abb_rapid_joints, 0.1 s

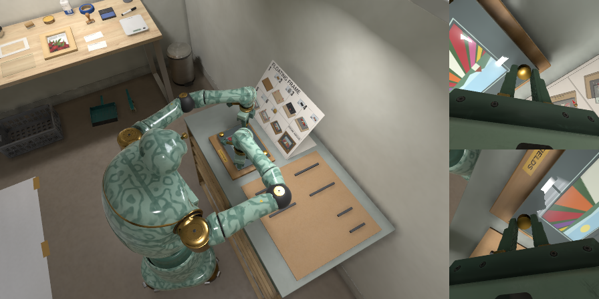R joints 107 19 -94 101 128 -104 -15, 463 -29 62, -2 1 -100, 76 65 0, 24. L joints 97 18 -77 59 121 -119 16, 638 142 62, 0 -2 -100, 91 42 0, 24. Torso joints 242. Base. Camera 24 -524 1201, 32 44 -84, 79 -61 -2
T_ROB_R: MoveAbsJ [106.9,18.5,-93.6,101.3,127.8,-104.4,-15.4], vmax, fine, tool0;
T_ROB_R: g_MoveTo 23.7;
T_ROB_L: MoveAbsJ [97.2,17.7,-77.3,59.4,121.2,-119.0,15.9], vmax, fine, tool0;
T_ROB_L: g_MoveTo 24.1;
Set_torso [241.6];
Set_base [0.0,0.0,0.0];

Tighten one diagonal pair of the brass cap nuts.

T_ROB_R: MoveAbsJ [112.1,17.7,-99.7,101.0,129.1,-98.0,11.5], vmax, fine, tool0;
T_ROB_R: g_MoveTo 0.0;
T_ROB_L: MoveAbsJ [94.8,17.2,-72.4,59.9,118.5,-122.8,-12.5], vmax, fine, tool0;
T_ROB_L: g_MoveTo 0.1;
